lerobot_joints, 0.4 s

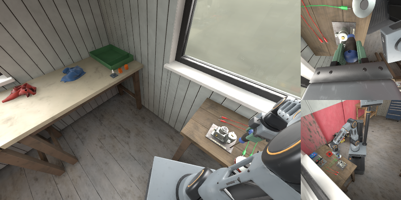R joints 40 -1 123 0 58 -112, 317 -220 993, 0 0 -100, -95 31 0, 31. Torso joints 451. Base. Head 12 49. Camera 17 182 1476, 64 14 -75, 21 -98 0
{"j1.pos": 40.4, "j2.pos": -0.7, "j3.pos": 122.5, "j4.pos": -0.3, "j5.pos": 58.0, "j6.pos": -112.1, "grip.pos": 33, "t1.pos": 450.8, "forward.pos": 0.0, "left.pos": 0.0, "turn_left.pos": 0.0, "pan.pos": 11.9, "tilt.pos": 49.0}

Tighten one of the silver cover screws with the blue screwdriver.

{"j1.pos": 37.6, "j2.pos": -4.2, "j3.pos": 116.1, "j4.pos": -0.3, "j5.pos": 67.9, "j6.pos": -134.5, "grip.pos": 23, "t1.pos": 450.9, "forward.pos": 0.1, "left.pos": 0.0, "turn_left.pos": 0.0, "pan.pos": 11.9, "tilt.pos": 49.0}
